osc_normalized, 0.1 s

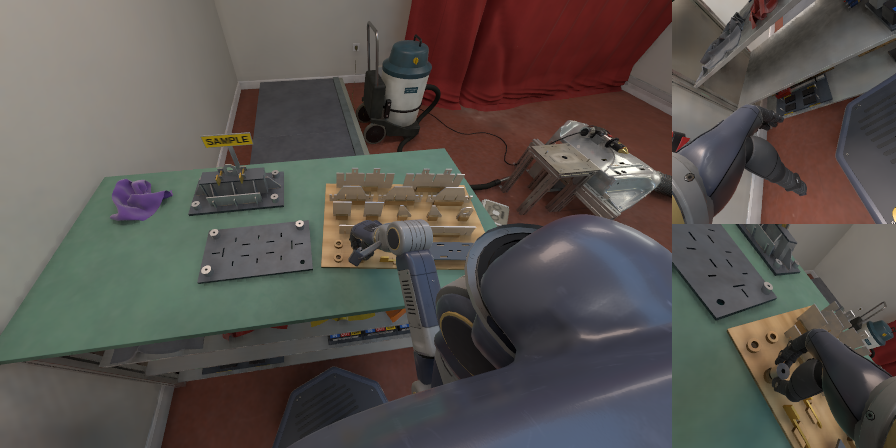R 381 -268 910, 0 0 -100, 100 2 0, 18, tips 15 28 124, 24 61 126, 7 62 126, -10 41 58, -22 41 53. L 91 271 523, 0 0 -100, -100 0 0, 96, tips 15 12 123, 21 -106 124, 4 -106 125, -13 -107 122, -28 -104 102. Base. Head -28 52. Camera 97 -35 1505, 54 -29 -79, -47 -88 0

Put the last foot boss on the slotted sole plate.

[0.030, 0.069, 0.083, 0.000, -0.001, 0.015, 0.93, 0.000, 0.000, 0.000, 0.000, 0.000, 0.000, 0.000, 0.000, 0.000, 0.000, 0.000, 0.000, -0.002, 0.005, -0.007, -0.002, -0.002, 0.001, 0.000, 0.000, 0.000, -1.00, 0.000, 0.000, 0.000, 0.000, 0.000, 0.000, 0.000, 0.000, 0.000, 0.000, 0.000, 0.000, 0.000, 0.000, 0.000, 0.000, 0.000, 0.000, 0.000, 0.000]
